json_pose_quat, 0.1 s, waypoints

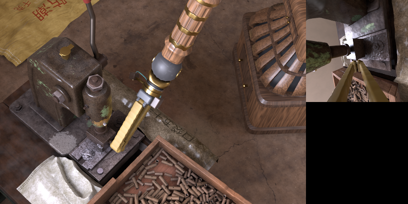R 891 565 658, 51 50 -70, -50 -49 -72, 0. Camera 878 1294 2217, -6 -49 -87, -100 7 3
{"arm": {"position": [0.891, 0.565, 0.658], "rotation": [0.358, -0.851, 0.355, -0.149], "gripper": 0.000}}

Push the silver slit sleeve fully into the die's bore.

{"arm": {"position": [0.897, 0.560, 0.657], "rotation": [0.362, -0.849, 0.354, -0.151]}}
